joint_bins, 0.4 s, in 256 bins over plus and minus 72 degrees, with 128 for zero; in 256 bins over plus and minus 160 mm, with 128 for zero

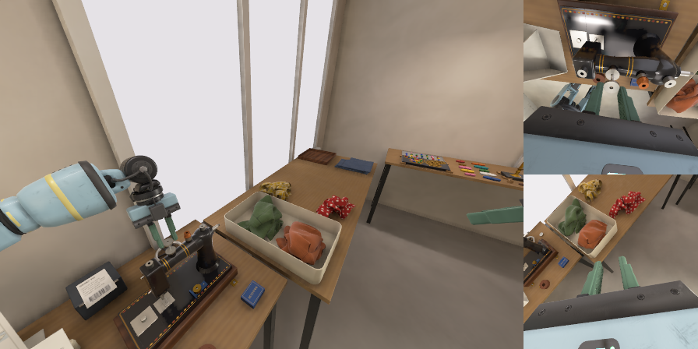R joints 132 96 -89 128 -86 77 22, 376 -409 1249, 66 17 -73, 24 -97 -1, 30. L joints 98 49 -83 87 -74 97 87, 470 276 1077, -20 -22 -95, 73 -68 0, 27. Torso joints 509. Base. Camera 116 2 1464, 89 2 -45, 2 -100 0

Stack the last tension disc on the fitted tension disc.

128 128 128 128 128 128 128 69 127 128 128 128 128 127 128 53 128 128 128 128
